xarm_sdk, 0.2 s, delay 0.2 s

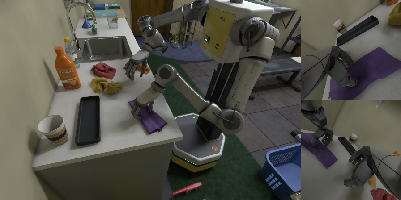R 578 16 1023, 18 11 -98, 86 47 21, 60, tips 12 13 134, 25 89 136, 6 89 135, -12 89 131. L 594 228 944, 0 0 -100, -98 -22 0, 53, tips 13 -16 134, 25 -86 135, 7 -86 135, -11 -86 131. Base. Camera 727 755 1505, -23 -72 -66, -96 28 3
right.set_servo_cartesian([577.8, 16.0, 1022.7, 167.9, -0.4, 118.5])
right.set_gripper_position(489)
right.move_thumb(12.4, 12.8, 134.1)
right.move_index(25.3, 88.9, 135.9)
right.move_middle(6.5, 88.5, 135.4)
right.move_ring(-11.7, 88.9, 131.3)
left.set_servo_cartesian([594.5, 228.0, 944.3, 180.0, -0.1, -77.2])
left.set_gripper_position(437)
left.move_thumb(12.9, -16.2, 134.3)
left.move_index(24.6, -85.5, 135.2)
left.move_middle(6.5, -85.7, 135.2)
left.move_ring(-11.4, -86.1, 131.0)
base.move(0.0, 0.0, 0.0)

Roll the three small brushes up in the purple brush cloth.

right.set_servo_cartesian([577.7, 16.0, 1022.7, 167.9, -0.4, 118.5])
right.set_gripper_position(488)
right.move_thumb(12.5, 13.4, 134.1)
right.move_index(25.3, 89.0, 135.9)
right.move_middle(6.4, 88.6, 135.4)
right.move_ring(-11.6, 88.4, 131.3)
left.set_servo_cartesian([594.6, 228.1, 935.3, 179.9, -0.1, -77.2])
left.set_gripper_position(439)
left.move_thumb(13.0, -15.8, 134.4)
left.move_index(24.6, -85.7, 135.2)
left.move_middle(6.5, -85.8, 135.1)
left.move_ring(-11.3, -86.3, 131.1)
base.move(0.1, 0.0, 0.0)
